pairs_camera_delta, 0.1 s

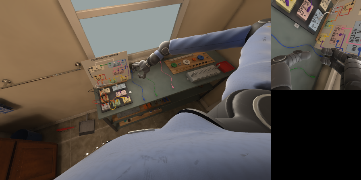R 11 -158 920, -49 25 83, -61 -79 -12, 27, tips 0 -25 159, 15 24 160, -15 24 160. Base. Head -19 58. Camera 1734, 0 -52 -85

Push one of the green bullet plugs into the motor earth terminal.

position x=+26 y=-33 z=+37 rotation rx=+3.9 ry=+2.9 rz=-16.2 thumb thumb_x=+0 thumb_y=+0 thumb_z=+0 index index_x=+0 index_y=+0 index_z=+0 middle middle_x=+0 middle_y=+1 middle_z=+0 | base forward=+0 left=+0 turn_left=+0.0
